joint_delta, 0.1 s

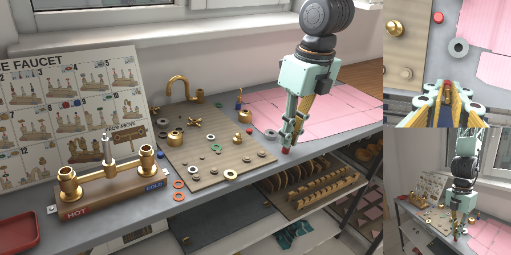R joints -4 50 138 1 -7 3, 538 34 834, 0 0 -100, 0 -100 0, 14. Torso joints 231. Camera 109 617 1303, 71 -42 -56, -48 -87 5

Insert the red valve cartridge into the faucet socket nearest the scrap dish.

R500492502500505500496
